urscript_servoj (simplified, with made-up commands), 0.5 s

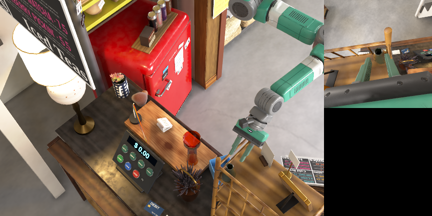R joints -2 90 92 107 -78 -43 163, 292 -529 1475, -5 -72 -70, -100 6 0, 34. Torso joints 570. Base. Camera 541 -1153 2783, -38 40 -83, 80 60 -7
servoj([-0.0283, 1.5786, 1.6114, 1.8627, -1.3587, -0.7487, 2.8478])
rq_move(177)
set_torso([0.570])
set_base([0.000, 0.000, 0.0000])

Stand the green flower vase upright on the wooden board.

servoj([0.0261, 1.5485, 1.6345, 1.8062, -1.3234, -0.7336, 2.8435])
set_base([0.000, 0.000, -0.0001])
